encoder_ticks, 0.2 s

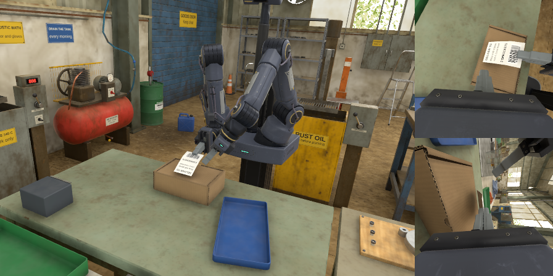R joints -40 59 -10 131 29 -78 -98, 480 -20 140, 96 12 -26, 25 3 97, 0. L joints -28 44 -35 91 -131 -50 77, 553 74 164, 18 -53 -83, -95 -33 0, 0. Torso joints 579. Base. Camera 1407 586 612, -81 -48 -34, -53 85 6
1594,2721,1932,3543,2378,1161,937,0,1731,2548,1645,3086,562,1484,2927,0,579,0,0,2048

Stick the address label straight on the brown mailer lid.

1602,2768,1931,3539,2372,1125,962,0,1710,2577,1660,3083,583,1514,2939,0,579,0,0,2048
